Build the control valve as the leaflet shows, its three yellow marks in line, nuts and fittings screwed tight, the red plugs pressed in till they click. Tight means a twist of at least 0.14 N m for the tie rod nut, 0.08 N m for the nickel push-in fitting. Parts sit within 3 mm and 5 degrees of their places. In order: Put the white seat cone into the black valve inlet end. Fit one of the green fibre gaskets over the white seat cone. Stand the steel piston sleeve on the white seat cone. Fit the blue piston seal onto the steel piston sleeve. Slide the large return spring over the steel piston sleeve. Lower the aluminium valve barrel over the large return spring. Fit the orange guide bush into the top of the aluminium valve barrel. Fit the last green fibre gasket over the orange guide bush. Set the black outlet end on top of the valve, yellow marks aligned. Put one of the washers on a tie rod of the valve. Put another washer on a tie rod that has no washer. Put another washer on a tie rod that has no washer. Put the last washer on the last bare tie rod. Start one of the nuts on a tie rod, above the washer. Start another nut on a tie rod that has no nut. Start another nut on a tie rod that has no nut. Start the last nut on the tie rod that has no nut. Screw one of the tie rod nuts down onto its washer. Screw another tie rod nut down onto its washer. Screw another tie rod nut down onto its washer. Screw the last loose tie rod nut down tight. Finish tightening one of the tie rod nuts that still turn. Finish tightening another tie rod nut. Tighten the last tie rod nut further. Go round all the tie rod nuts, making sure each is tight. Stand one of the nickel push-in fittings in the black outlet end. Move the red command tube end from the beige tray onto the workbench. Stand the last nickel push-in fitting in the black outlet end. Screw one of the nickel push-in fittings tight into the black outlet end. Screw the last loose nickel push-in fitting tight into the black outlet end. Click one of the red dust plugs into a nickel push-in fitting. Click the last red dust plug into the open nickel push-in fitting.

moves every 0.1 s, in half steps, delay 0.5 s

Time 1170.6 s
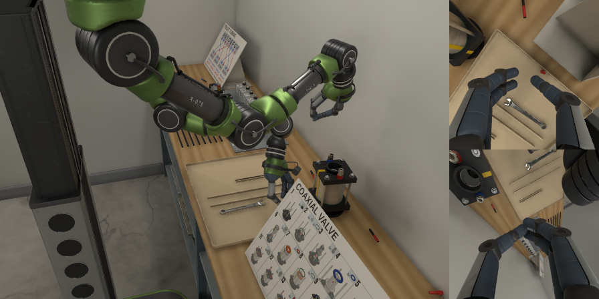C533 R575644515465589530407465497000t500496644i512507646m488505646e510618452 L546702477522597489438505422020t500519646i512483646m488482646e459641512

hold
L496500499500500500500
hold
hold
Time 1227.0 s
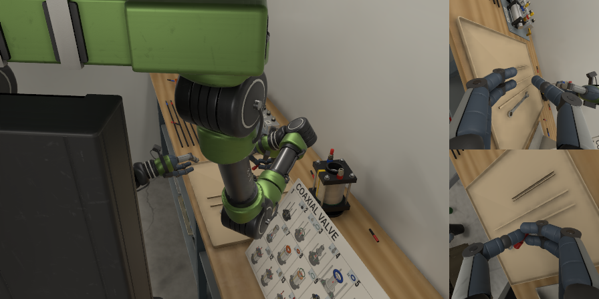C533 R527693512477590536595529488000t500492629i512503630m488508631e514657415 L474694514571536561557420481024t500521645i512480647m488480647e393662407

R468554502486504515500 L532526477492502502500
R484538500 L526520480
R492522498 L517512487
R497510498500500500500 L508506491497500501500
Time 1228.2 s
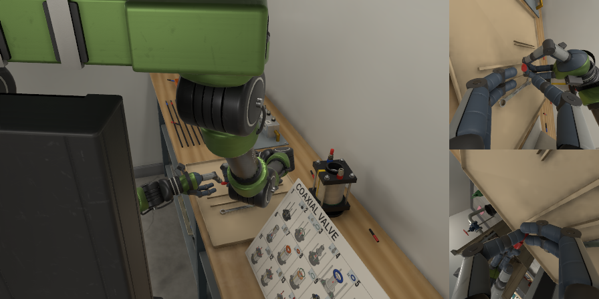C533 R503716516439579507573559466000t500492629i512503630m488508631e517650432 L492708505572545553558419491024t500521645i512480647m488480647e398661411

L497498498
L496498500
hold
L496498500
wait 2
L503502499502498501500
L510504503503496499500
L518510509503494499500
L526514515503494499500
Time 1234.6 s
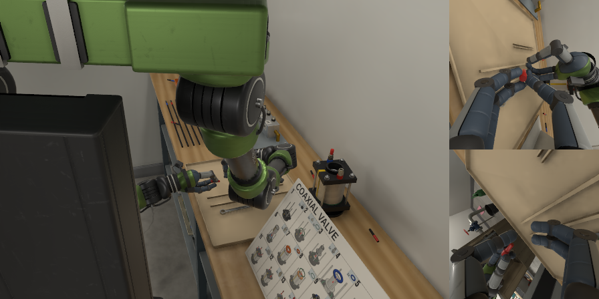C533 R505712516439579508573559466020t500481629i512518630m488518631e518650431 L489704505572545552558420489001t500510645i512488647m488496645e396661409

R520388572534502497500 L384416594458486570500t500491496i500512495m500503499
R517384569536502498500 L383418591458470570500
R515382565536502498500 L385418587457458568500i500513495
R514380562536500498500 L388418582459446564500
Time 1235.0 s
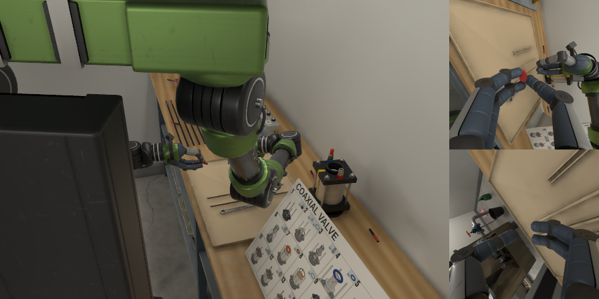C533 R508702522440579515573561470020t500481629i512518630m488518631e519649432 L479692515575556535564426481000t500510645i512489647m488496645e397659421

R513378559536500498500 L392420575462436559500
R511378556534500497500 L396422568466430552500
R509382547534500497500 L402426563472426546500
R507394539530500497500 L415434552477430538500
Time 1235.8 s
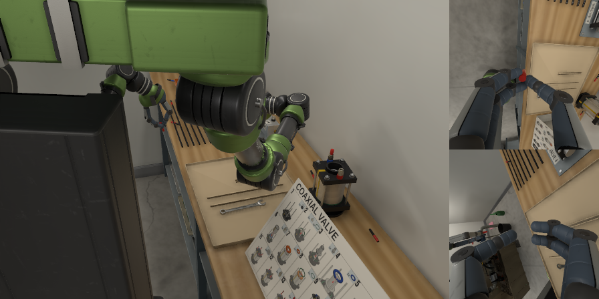C533 R514665545442569544575566494020t500481629i512518630m488518631e523643441 L442668544514599508594484529000t500509645i512488647m488499644e400642454

Lt500498500i500509496m500497501
hold
hold
Lt500496498i500507497
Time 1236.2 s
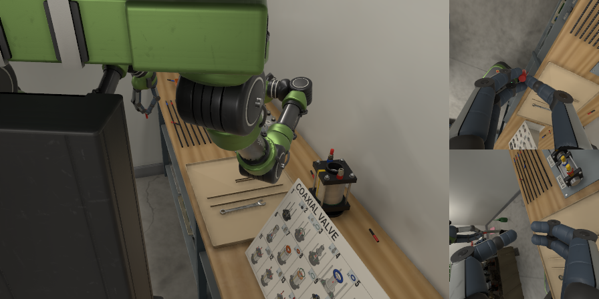C533 R515651551443563553575566503020t500481629i512518630m488518631e524640444 L430659551495600498580505559000t500509645i512488647m488499644e402634462

hold
hold
B500500498
B501501492
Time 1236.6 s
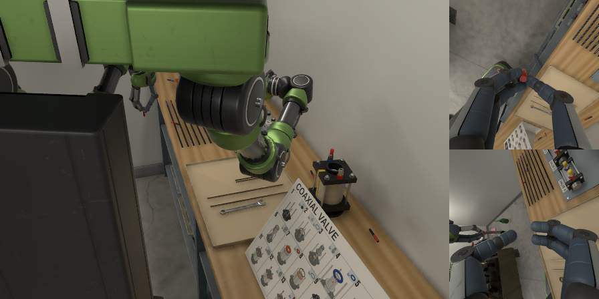C533 R516649552443562554575566504020t500481629i512518630m488518631e525639444 L429658552493600497578507563001t500511646i512489647m488497645e402633463

B502503483
B502505474
L498500499 B503507466
B504508457
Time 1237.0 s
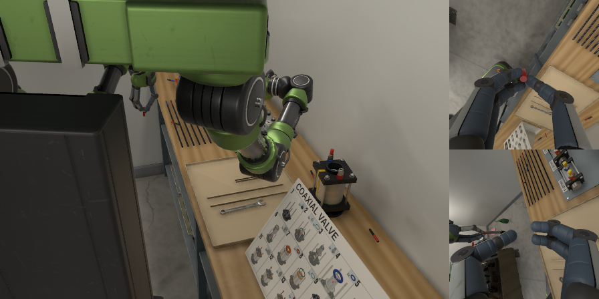C533 R516649552443561554575566504020t500481629i512518630m488518631e525639444 L429658552493600497578507563001t500511645i512489647m488496645e402633463

B505510449
B505511442
B506512436
B507512430
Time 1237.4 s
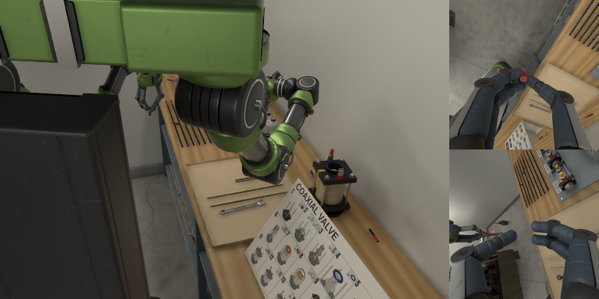C533 R522649549445562557575566501020t500481629i512518630m488518631e527639441 L436658553493600498580507559001t500511645i512489647m488496645e405633465

B507513425
B508514421
B508515417
B508516415
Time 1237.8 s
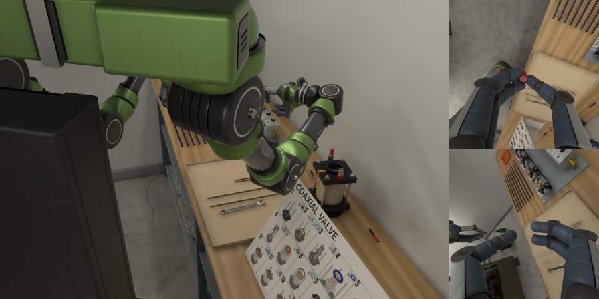C533 R543649538454562564575566490020t500481629i512518630m488518631e532639431 L457658554492600499588507547001t500511645i512489647m488496645e415633472

B508516414
B509516415
B509515416
B508515417
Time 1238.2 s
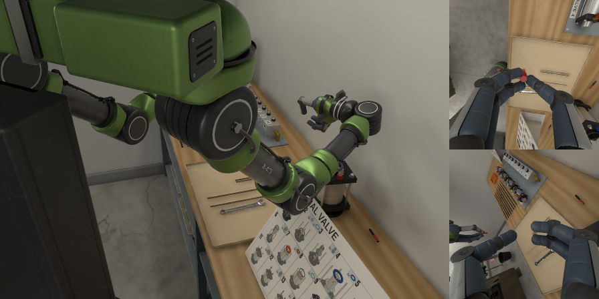C533 R571649516469562572571566475020t500481629i512518630m488518631e537639414 L491658550492600500596507527001t500511645i512489647m488496645e432633479

B507514420
B507514424
B507513429
B507512434
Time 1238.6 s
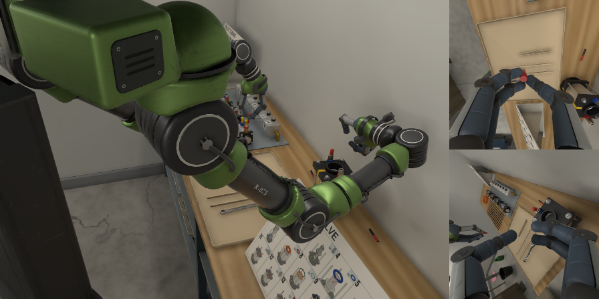C533 R596649484487561578562566458020t500481629i512518630m488518631e538639393 L527658537493600502600507503001t500511645i512489647m488496645e453633482

B506511440
B505510447
B504508455
B503506464
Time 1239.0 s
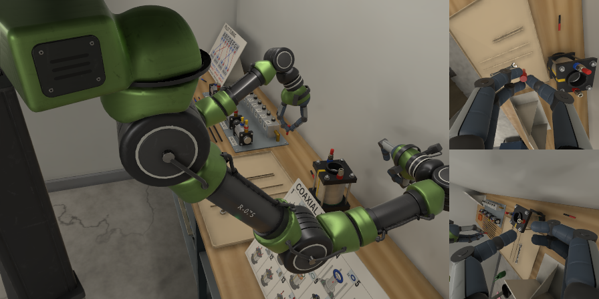C533 R613649450506561579551566445020t500481629i512518630m488518631e535639374 L557658517493600504598507480001t500511645i512489647m488496645e472633481

B502505472
B502504481
B501502490
hold
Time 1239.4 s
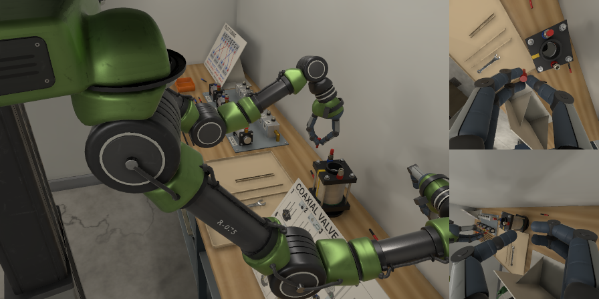C533 R619649421520561576540566437020t500481629i512518630m488518631e530639361 L577658497494600505593508463001t500511645i512489647m488496645e487633477

hold
hold
hold
hold
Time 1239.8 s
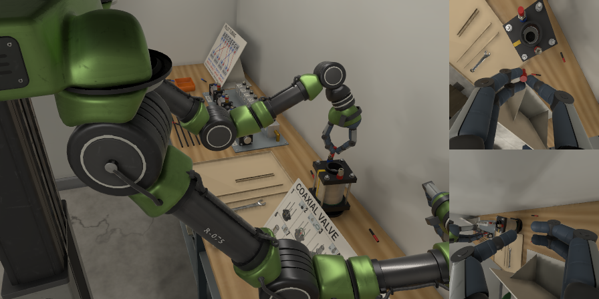C533 R621649407526561574535566433020t500481629i512518630m488518631e526639354 L585658486495600506589507455001t500511645i512489647m488496645e493633474

E508500
E530501
E562502
E597503
E625503
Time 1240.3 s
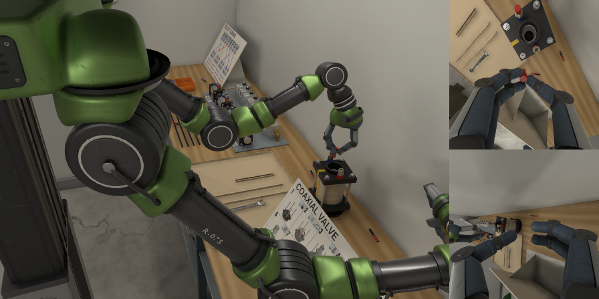C533 R621649406527561574534566433020t500481629i512518630m488518631e526639354 L585658485495600506589507455001t500511645i512489647m488496645e494633474

E643504
E649504
E642504
E622504
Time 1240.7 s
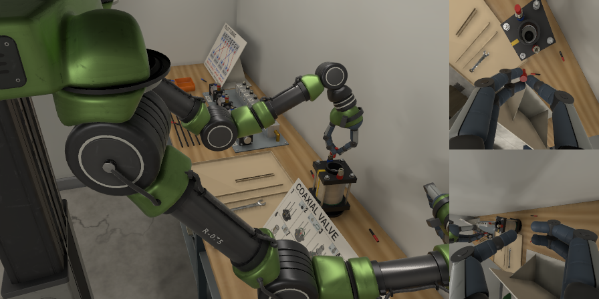C533 R621649406527561574534566433020t500481629i512518630m488518631e526639354 L585658486495600506589507455001t500511645i512489647m488496645e494633474

E592503
E556502
hold
hold
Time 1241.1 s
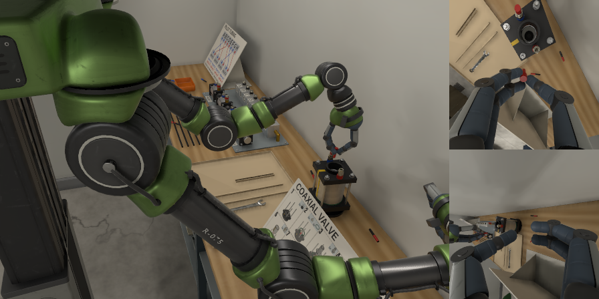C533 R621649406527561574534566433020t500481629i512518630m488518631e526639354 L585658486495600506589507455001t500511645i512489647m488496645e494633474

hold
hold
hold
hold
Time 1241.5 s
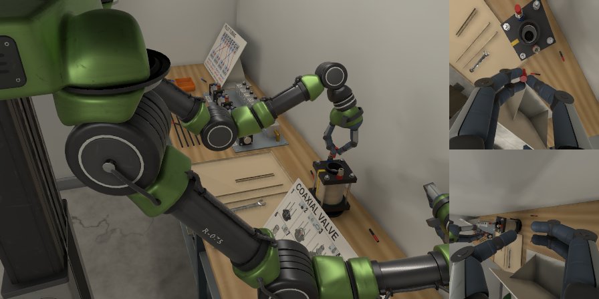C533 R621649406527562574534566433020t500481629i512518630m488518631e526639354 L585658486495600506589507455001t500511645i512489647m488496645e494633474

L504504505
L511512509499500497500
L527526518497500494500
L537538524496500491500
L539546525494500490500
L535548523496500491500t500495498
L523544516t500494498i500508497m500501500
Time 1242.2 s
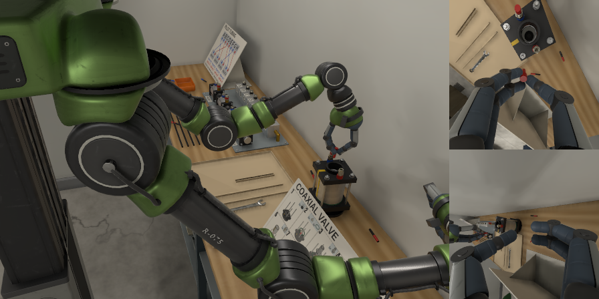C533 R621649406527561574534566433020t500481629i512518630m488518631e526639354 L585658486495600506589507455001t500511645i512489647m488496645e494633474

L511538509499500495500t500495498
L502530504i500507497m500499500
L499522502t500496499m500499500
L497512501
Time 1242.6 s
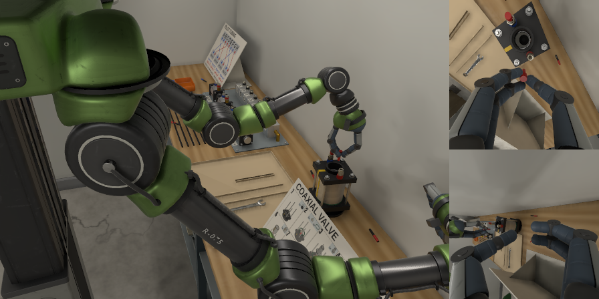C533 R621649406527561574534566433020t500481629i512518630m488518631e526639354 L591663488498600504589504454001t500511645i512489647m488496645e495631475

hold
hold
hold
hold
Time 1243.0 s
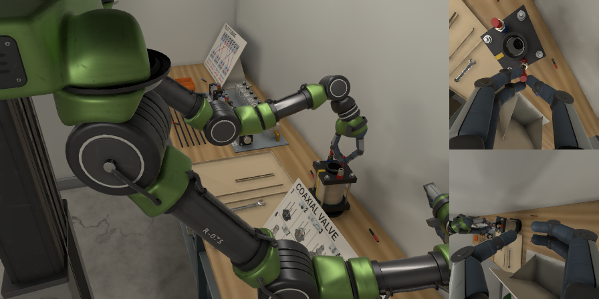C533 R621649406527562574534566433020t500481629i512518630m488518631e526639354 L594670490501600502589501454000t500510645i512489647m488497645e495631476

hold
L497498501
hold
hold
